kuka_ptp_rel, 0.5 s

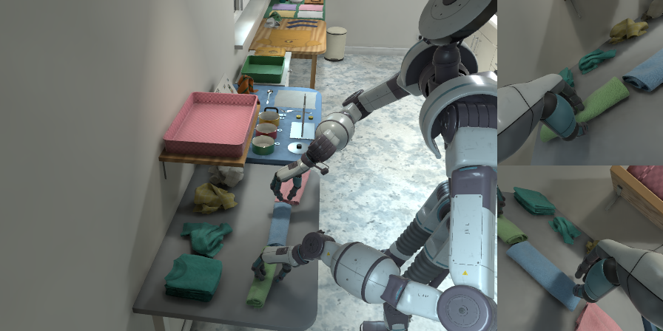R joints 46 44 -68 126 8 -76 64, 526 -68 841, 9 -1 -100, 98 18 8, 15, tips 21 40 154, 30 75 154, 6 76 154. L joints 14 56 -34 117 6 -45 53, 547 288 767, 19 -1 -98, -97 12 -19, 28, tips 21 -34 153, 30 -82 155, 6 -82 154. Torso joints 535. Base. Camera 456 1285 1892, 13 -82 -56, -99 -15 -1

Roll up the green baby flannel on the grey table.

R: PTP_REL {A1 0.03, A2 -0.01, A3 0.01, A4 0.04, A5 -0.01, A6 -0.05, A7 -0.01}
R: GRIP(14.8)
L: PTP_REL {A1 -0.15, A2 -0.09, A3 0.13, A4 -0.01, A5 -0.41, A6 0.19, A7 0.12}
L: GRIP(18.8)
L: SET_thumb({thumb_x -0.2, thumb_y -5.2, thumb_z 0.2})
L: SET_index({index_x 0.0, index_y 5.0, index_z -0.4})
L: SET_middle({middle_x 0.1, middle_y 4.6, middle_z -0.1})
